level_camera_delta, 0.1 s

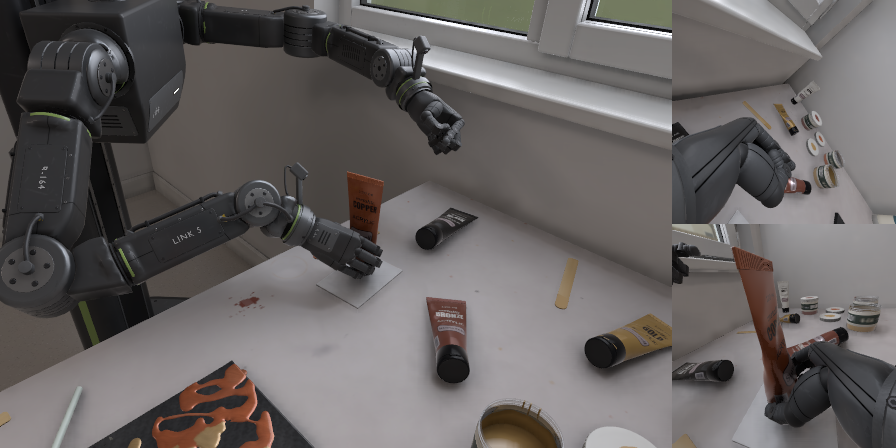R 51 479 664, 51 68 52, 74 -4 -67, 34, tips 12 16 104, 18 61 105, 3 63 105, -11 61 102, -23 59 91. L 175 313 725, -14 18 -97, -89 -46 4, 0, tips 18 -37 68, 15 -38 104, 5 -36 63, -9 -34 55, -19 -33 50. Camera 536, 0 54 84, 100 -1 0

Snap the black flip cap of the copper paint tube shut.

R499508501500500500485t502527492i499486497m500491498r501494498l500500500 L500500500t500500500i500498500m500500500r500500500l500500500
